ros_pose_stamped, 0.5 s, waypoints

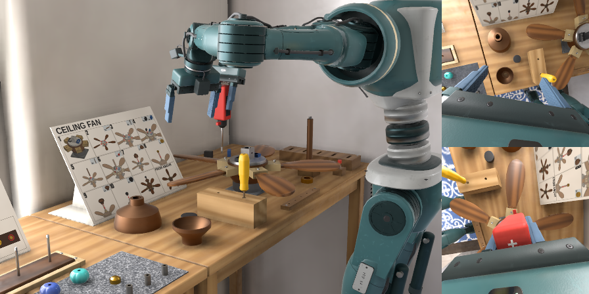R 573 -33 1069, 2 27 -96, 100 3 3, 42. L 445 297 1103, 31 -15 -94, -42 -91 0, 110. Base. Camera -422 1430 1358, 55 -80 -23, -83 -56 -1
right_pose: {position: {x: 0.5726, y: -0.0327, z: 1.0692}, orientation: {x: -0.689, y: -0.712, z: -0.106, w: 0.085}}
right_gripper: {position: 0.0418}
left_pose: {position: {x: 0.4455, y: 0.2972, z: 1.1032}, orientation: {x: 0.961, y: -0.214, z: 0.171, w: 0.039}}
left_gripper: {position: 0.1098}
base: {forward: 0.0000, left: 0.0000, turn_left: 0.000}

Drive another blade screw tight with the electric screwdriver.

right_pose: {position: {x: 0.6100, y: -0.1013, z: 1.0583}, orientation: {x: -0.704, y: -0.698, z: -0.095, w: 0.094}}
right_gripper: {position: 0.0318}
left_pose: {position: {x: 0.4463, y: 0.2971, z: 1.1022}, orientation: {x: 0.961, y: -0.214, z: 0.171, w: 0.038}}
left_gripper: {position: 0.1100}
base: {forward: 0.0000, left: 0.0001, turn_left: 0.000}
